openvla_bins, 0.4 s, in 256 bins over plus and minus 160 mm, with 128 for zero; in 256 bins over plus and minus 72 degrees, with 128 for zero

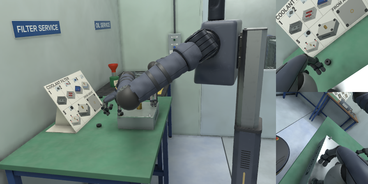R 98 65 1365, 6 96 28, -22 29 -93, 39, tips 20 20 124, 24 74 125, 7 75 125, -10 40 66, -21 39 59. L -137 113 1252, 7 96 27, 97 0 -23, 49, tips 2 -10 123, 23 -74 125, 6 -74 125, -10 -40 66, -21 -39 60. Base. Camera 1396, -6 -96 -28

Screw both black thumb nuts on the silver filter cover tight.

126 121 152 128 128 128 106 125 127 128 128 128 128 128 128 128 128 128 128 128 128 128 151 126 131 128 128 128 85 132 122 127 128 128 128 128 128 128 128 128 128 128 128 128 128 128 128
